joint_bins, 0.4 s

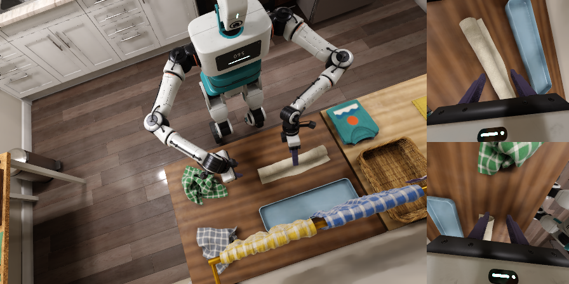R joints 84 41 -82 78 100 -81 -52, 549 -177 921, 1 34 -94, -100 3 0, 50. L joints 85 27 -94 96 58 -76 -33, 579 98 883, 46 2 -89, 85 -29 44, 73. Torso joints 346. Base. Camera 790 -226 1976, -37 -1 -93, 33 93 -14

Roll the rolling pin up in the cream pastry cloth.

128 128 128 128 128 128 128 99 134 132 108 150 88 138 117 173 129 128 128 128
